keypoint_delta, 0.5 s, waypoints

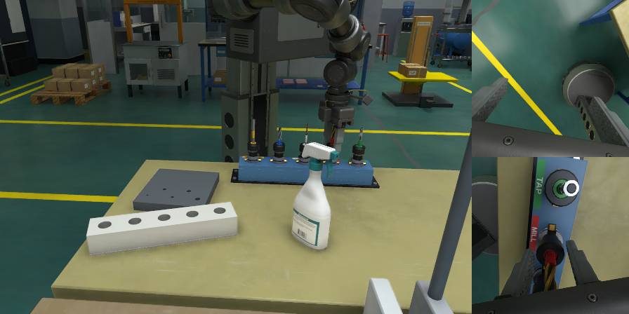R 278 386 990, 0 100 -1, 29 -1 -96, 42. L 764 62 1374, 0 100 0, -79 0 -61, 110. Base. Camera 503, 0 39 92, 100 0 0

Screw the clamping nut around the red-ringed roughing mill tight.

R499500500458501449545501550 L500500500 B500500500
